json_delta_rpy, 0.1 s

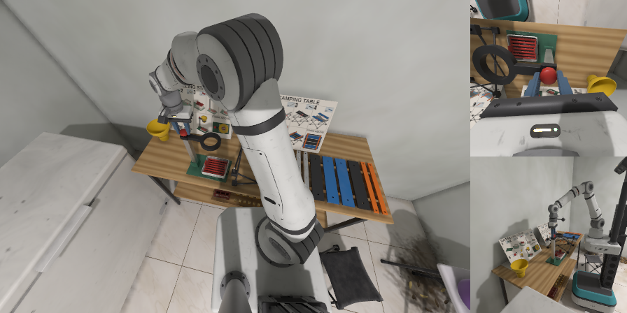R 459 378 287, 0 0 -100, 5 100 0, 33. Base. Camera -6 151 790, 55 1 -83, 1 -100 0

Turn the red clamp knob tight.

{"arm": {"position": {"x": -0.5, "y": -0.3, "z": 0.0}, "rotation": {"roll": 0.0, "pitch": 0.0, "yaw": -12.1}, "grip": 0.23}}
